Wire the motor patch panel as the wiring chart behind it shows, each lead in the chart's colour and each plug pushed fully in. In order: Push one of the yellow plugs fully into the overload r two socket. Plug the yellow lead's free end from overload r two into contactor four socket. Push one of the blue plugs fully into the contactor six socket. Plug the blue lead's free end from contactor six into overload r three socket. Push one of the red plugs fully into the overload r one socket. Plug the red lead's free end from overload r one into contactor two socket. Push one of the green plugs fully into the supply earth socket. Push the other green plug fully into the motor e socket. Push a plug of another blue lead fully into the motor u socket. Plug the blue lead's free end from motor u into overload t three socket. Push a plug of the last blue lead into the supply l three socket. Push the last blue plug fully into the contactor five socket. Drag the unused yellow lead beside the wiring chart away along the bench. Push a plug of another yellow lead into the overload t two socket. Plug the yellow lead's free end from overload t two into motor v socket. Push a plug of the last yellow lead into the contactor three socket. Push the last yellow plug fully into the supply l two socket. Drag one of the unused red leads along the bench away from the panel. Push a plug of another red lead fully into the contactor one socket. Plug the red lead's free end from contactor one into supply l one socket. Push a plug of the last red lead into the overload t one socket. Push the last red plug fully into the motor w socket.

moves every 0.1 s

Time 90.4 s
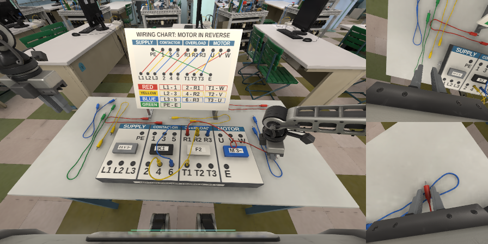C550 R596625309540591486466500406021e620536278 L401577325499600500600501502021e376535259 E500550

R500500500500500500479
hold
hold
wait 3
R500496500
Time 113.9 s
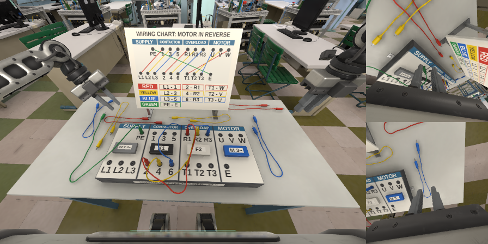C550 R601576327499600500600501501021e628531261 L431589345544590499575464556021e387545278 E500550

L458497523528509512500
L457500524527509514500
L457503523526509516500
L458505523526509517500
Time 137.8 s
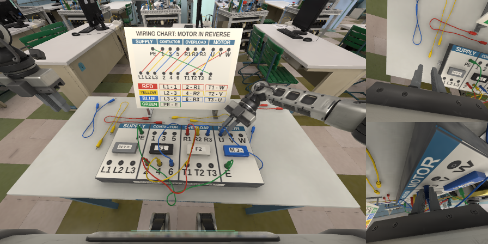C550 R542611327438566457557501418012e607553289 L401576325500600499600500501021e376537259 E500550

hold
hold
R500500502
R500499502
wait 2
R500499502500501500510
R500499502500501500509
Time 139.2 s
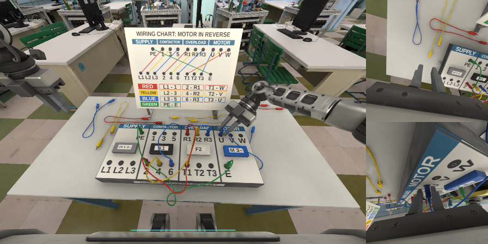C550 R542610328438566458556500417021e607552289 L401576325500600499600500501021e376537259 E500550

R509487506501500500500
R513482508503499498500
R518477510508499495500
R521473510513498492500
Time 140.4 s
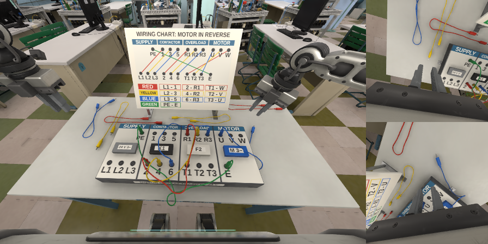C550 R575592340489599513576517438021e622534274 L401576325501600499600499501021e376537259 E500550

R532521510519493476500
R527525509518494477500
R521527507514495481500
R515527505510496485500
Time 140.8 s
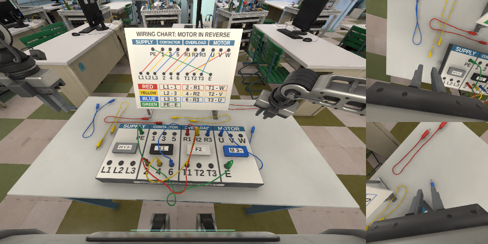C550 R586602344517591538585505448021e624537271 L401576325500600499600500501021e376537259 E500550

R509523503506498491500
R504518502503499496500
R502511501
R501506500
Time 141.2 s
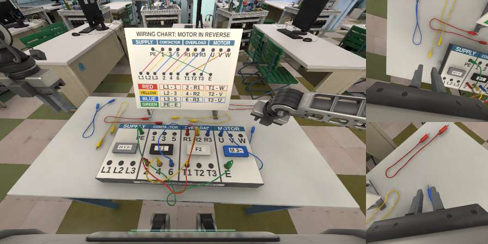C550 R589610345524587544587501450021e623540272 L401576325500600499600500501021e376537259 E500550

hold
hold
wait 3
R500505499
R499512499
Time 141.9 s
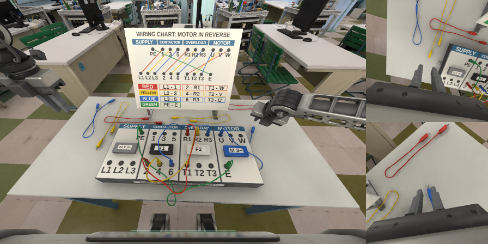C550 R589611345524587544587501450021e623540272 L401576325500600499600500501021e376537259 E500550

R499522498500499499500
R499528498500498499500
R498527498
R499522499
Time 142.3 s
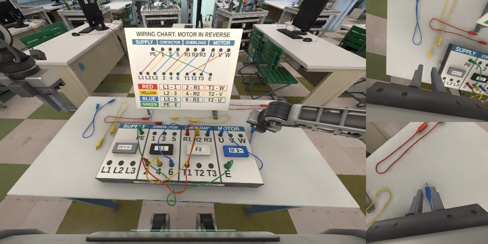C550 R588621344524587544587500451021e622544273 L401576325500600499600500501021e376537259 E500550

R500514500
R500508500
hold
R500501500500500500491
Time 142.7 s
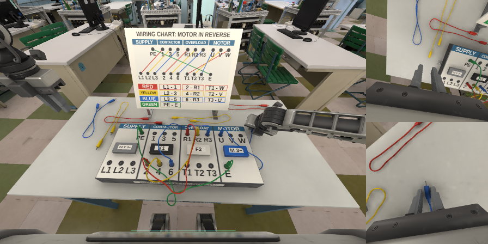C550 R588625344524587544587500451021e621546274 L401576325500600499600500501021e376537259 E500550

hold
hold
hold
R500499500
R500498500500499500500
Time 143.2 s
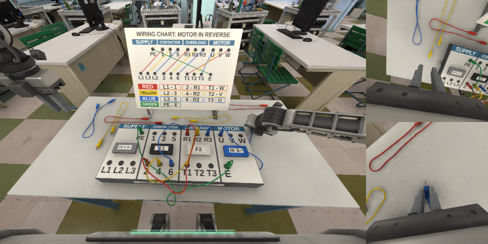C550 R588625344524587544587500451013e621546274 L401576325500600499600500501021e376537259 E500550

R501496500501498500500
R503495501503494500500
R505495502505488500500
R508496504508482499500
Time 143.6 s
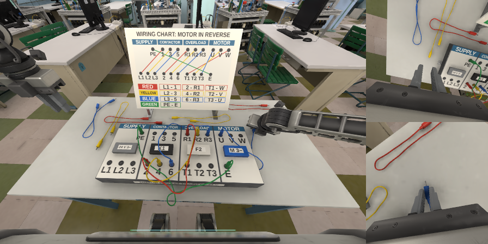C550 R589623344520585549592502460013e623544271 L401576325500600499600500501021e376537259 E500550

R509497504510478498500
R509501504511478497500
R509504503511480497500
R507506502508485498500
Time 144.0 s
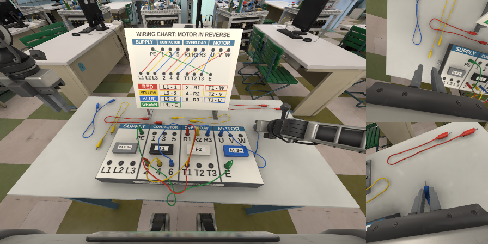C550 R593624346505575566600502490013e627543262 L401576325501600499600499501021e376537259 E500550

R504506501505490498500e502506491
R502505501503495499500e501508493
R502504500e500507496
R502505500e500507496
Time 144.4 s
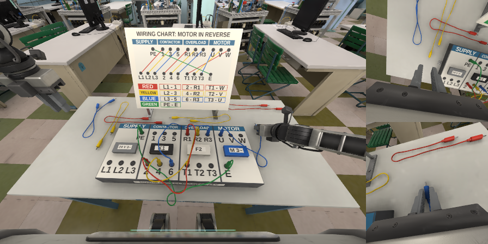C550 R594625347499572570600501500013e628545259 L401576325501600499600499501021e376537259 E500550

R502506500e499507498
hold
R501504500499500500493
R501504500499500500493
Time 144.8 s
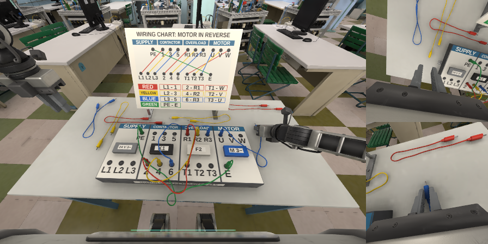C550 R595626347499571570600501501013e628547258 L401576325501600499600499501021e376537259 E500550

R501504500499501500494
hold
hold
hold
R500500500
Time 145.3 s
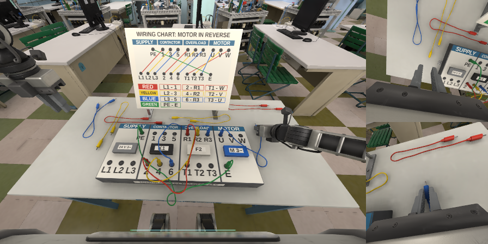C550 R595626347499571570600501500012e628547258 L401576325501600499600499501021e376537259 E500550

R500496500
R498486498498501502500
R494475496497501505500
R488467492493502509500
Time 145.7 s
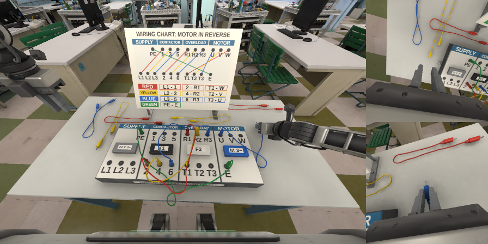C550 R593620345498573568600504499012e629544256 L401576325500600499600500501021e376537259 E500550

R483462488489504513500
R477458483485506517500
R471457479481507520500
R467460476478508521500
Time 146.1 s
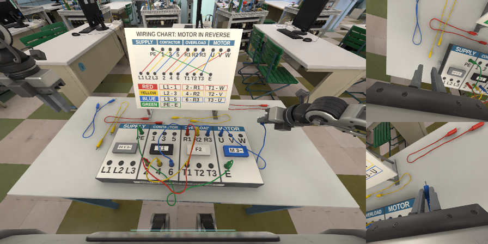C550 R586605340487582555597522490012e631538252 L401576325500600499600500501021e376537259 E500550

R464464473477509521500
R460472470476510519500
R457481468474510517500
R454490465473510516500
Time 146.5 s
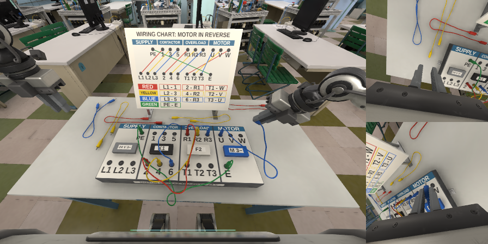C550 R571592328468590529585541467012e630536255 L401576325500600499600500501021e376537259 E500550

R452496463472510514500
R450499462471510512500
R450500462471510510500e491506525
R452502463471509509500e489505526
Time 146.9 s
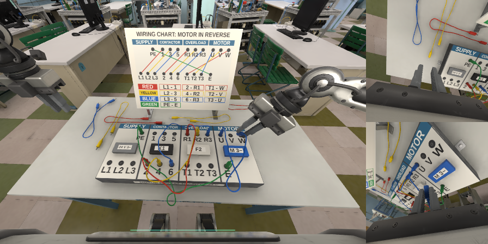C550 R547590310451587493568534435012e627538264 L401576325500600499600500501021e376537259 E500550

R455505465471509507500e488510525
R461512469473507505500e487513524
R468520475476506504500e487517520
R478525483482504503500
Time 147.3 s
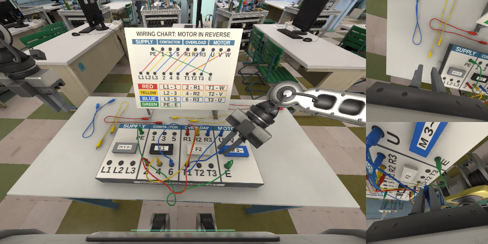C550 R531594296443575467559509419012e621543274 L401576325500600499600500501021e376537259 E500550

R487528489488503501500
R494525495494501500500
R498519499
R500511500
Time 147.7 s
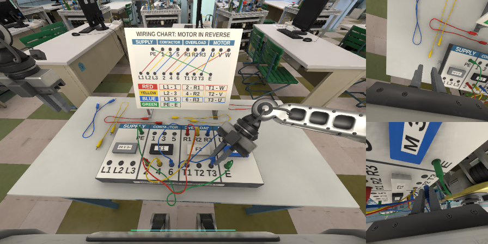C550 R527604293441570459557500418012e618550277 L401576325500600499600500501021e376537259 E500550

R501505500
hold
hold
R500500500
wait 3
R500501500501500499500
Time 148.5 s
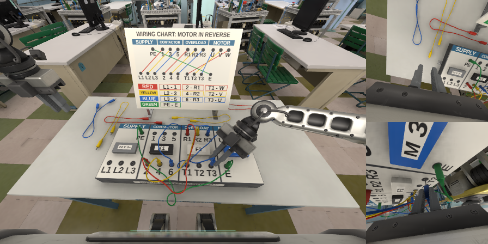C550 R527606293441570460557500418012e618550277 L401576325500600499600500501021e376537259 E500550

R500503500
R499504500
R500505500
R500506500
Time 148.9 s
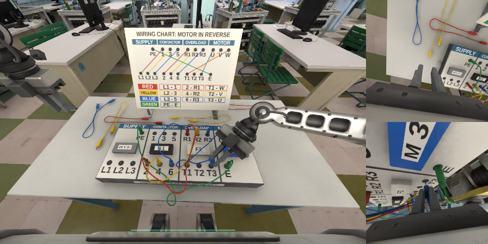C550 R527608293442571460557500418012e618550277 L401576325500600499600500501021e376537259 E500550

R500506500
R500506500
R500508500
R499509500
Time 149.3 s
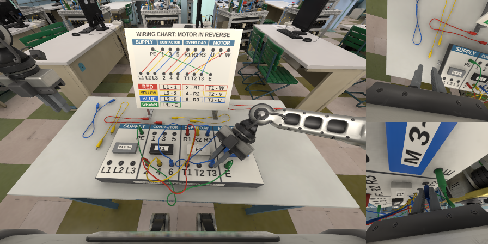C550 R527609294442571460557501418012e617551277 L401576325500600499600500501021e376537259 E500550

R499509500
R499511500
R499512500
R499514500
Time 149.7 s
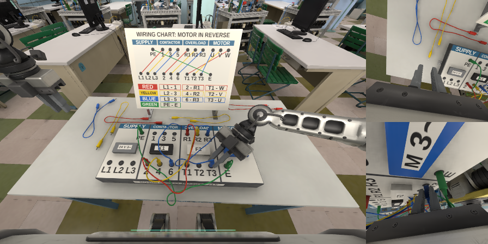C550 R527611294441570460557500418012e617552278 L401576325500600499600500501021e376537260 E500550

R499514500
R499515500
R499517500501501498500
R499520500
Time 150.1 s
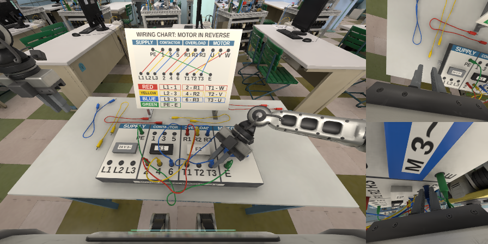C550 R527611294441569459557501418013e617553278 L401576325500600500600500501021e376537260 E500550

R500500501500500500500
hold
hold
hold
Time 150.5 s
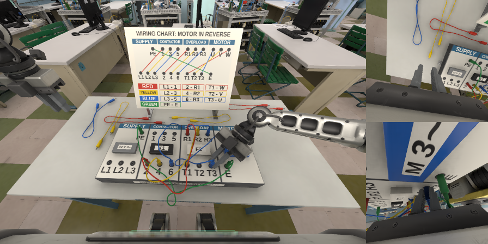C550 R527612293441569459557500418012e617553277 L401576325500600499600500501021e376537259 E500550

hold
hold
hold
R500496501
hold
hold
R500500500500500500500
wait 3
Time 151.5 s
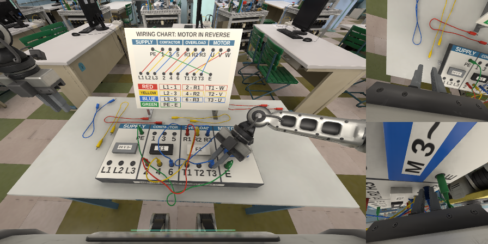C550 R527612293441569459557500418012e617553277 L401576325500600499600500501021e376537259 E500550

hold
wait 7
R500500500500500500510
R500500500500500500509
hold
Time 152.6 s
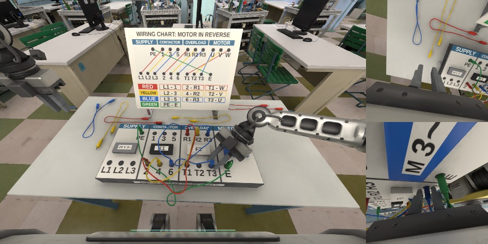C550 R527612293441569459557500418021e617553277 L401576325500600499600500501021e376537259 E500550

hold
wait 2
R502495502 L498502506502499501500
R505490504500500501500 L495503513504498501500
R509484507501500500500 L489507526507496502500
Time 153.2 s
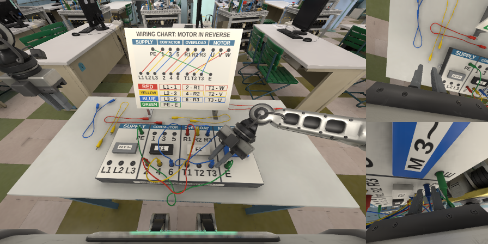C550 R529609295441569459557501418021e617552277 L400577329499600503600501503021e377538260 E500550

R514479509502498499500 L484510538511495504500
R519472511506496499500 L481513548515493505500
R525467513510493498500 L478514553517492504500
R532466515514489495500 L477514555518492504500
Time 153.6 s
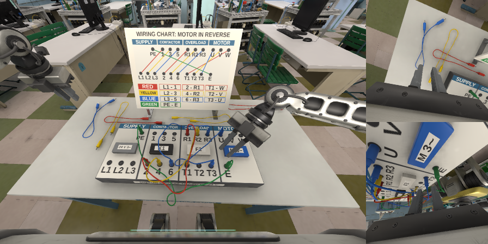C550 R538596300446575463564508423021e621546274 L391583349492597524599505514021e379540266 E500550

R538469517517486494500 L477515555518493504500
R544476518518484493500 L478517555518493504500
R548482520518483492500 L479519553519493503500
R552488522518482491500 L480525548519493502500
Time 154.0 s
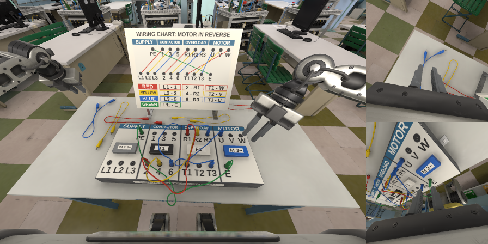C550 R557587308462589474581518444021e625539269 L382591371484587546597504525021e384545273 E500550

R555492524517481490500 L482531541518493502500
R556494523515480489500e505490490 L487535532515494502500
R556493524514480489500 L491536523513496501500
R556493524514480489500 L495532514508497501500
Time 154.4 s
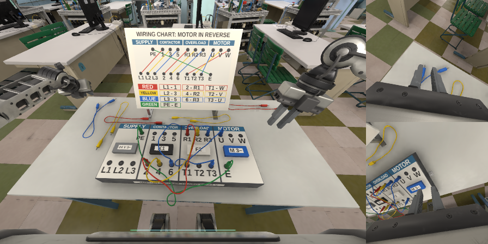C550 R581584318481597487595515474021e627535264 L376605383478576561594500533021e389553278 E500550

R553492523513480488500 L497524506504499500500
R546490520510483489500 L500514503502500500500
R537487516507486491500 L499507500
R525487511505491494500 L500503500
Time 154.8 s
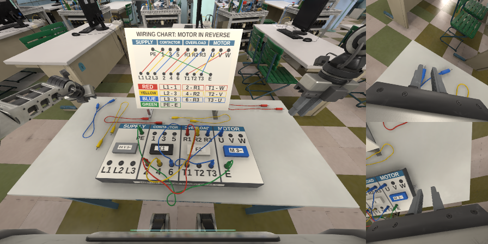C550 R597580326496600497600504496021e628534262 L376611385478575563594500534021e391556279 E500550

R514489506503495496500
R506492503
R502495501500499499500
hold
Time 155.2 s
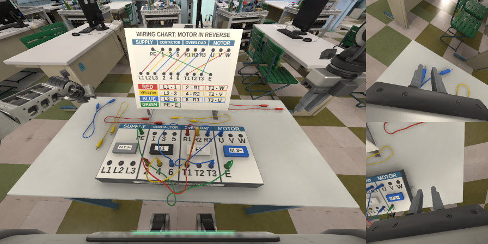C550 R601576327500600499600500501021e628533262 L376611385478575563594500534021e391556279 E500550

hold
hold
L500505500
L500512500500501500500
L499522500500503500500
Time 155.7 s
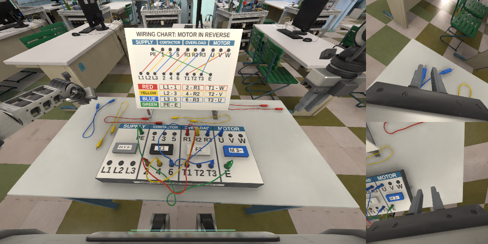C550 R601576327500600499600500501021e628533262 L376614385478575563595500533021e392557280 E500550

L499528500501504500500
L499527499
L500522499500501500500
L499514500
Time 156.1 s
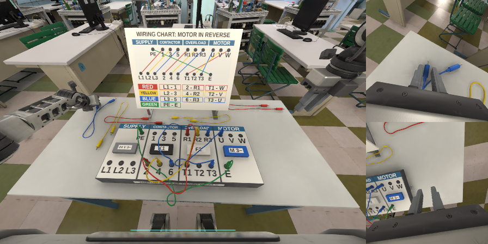C550 R601576327500600499600500501021e628533262 L375625384481574564596500530021e395561281 E500550

L500508500
hold
hold
L500500500500500500479
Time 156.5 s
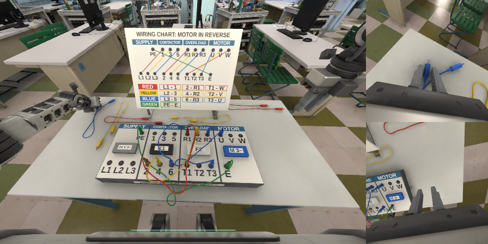C550 R601576327500600499600500501021e628533262 L375626384481574564596500530021e396562282 E500550

hold
hold
hold
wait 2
L500497500
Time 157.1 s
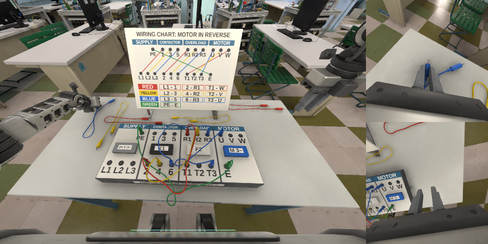C550 R601576327500600499600500501021e628533262 L375626384481574564596500530012e396562282 E500550

L500492500
L502485498500500499500
L504478496499499496500
L508469491498497492500
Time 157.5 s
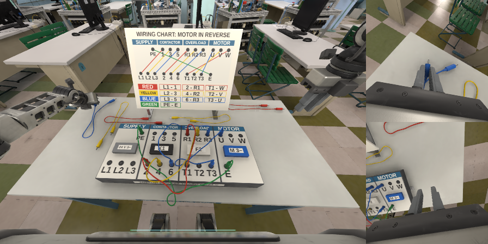C550 R601576327500600499600500501021e628533262 L377618383483576563595496531012e393560279 E500550

L513462486498496488500
L518458481497495483500
L522457477495493479500
L526459473493492478500
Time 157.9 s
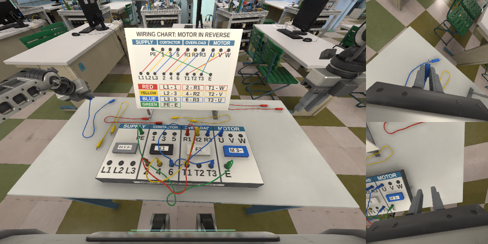C550 R601576327500600499600500501021e628533262 L383603376495581559590478538012e385552272 E500550

L529464469492492477500
L532473465491491477500
L535481462490491478500
L538490458488491478500
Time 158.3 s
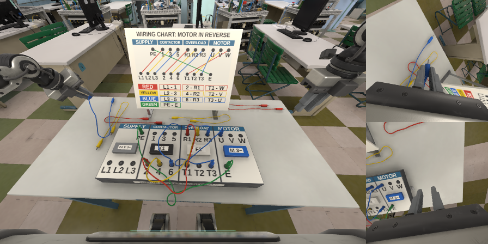C550 R601576327500600499600500501021e628533262 L399590360517586548570455555012e379547263 E500550

L540495456487491478500
L541499454487490479500
L541500454486490480500
L541501453485491481500
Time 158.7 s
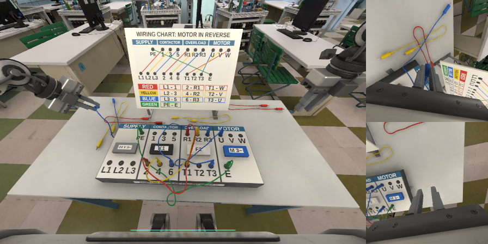C550 R601576327500600499600500501021e628533262 L416589341536586536547450573012e375543253 E500550

L541500453484491481500
L541500453483491482500
L541500453482491483500
L541500453481491484500
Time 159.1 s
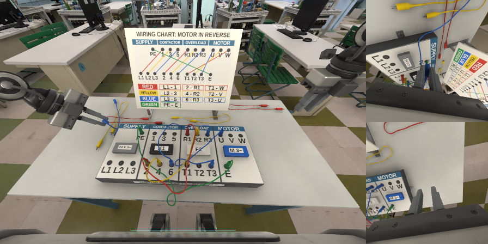C550 R601576327500600499600500501021e628533262 L433589321554582521525461589012e373538245 E500550

L540500454480491484500
L538503455480492485500
L536508458480493486500
L530516464481494489500
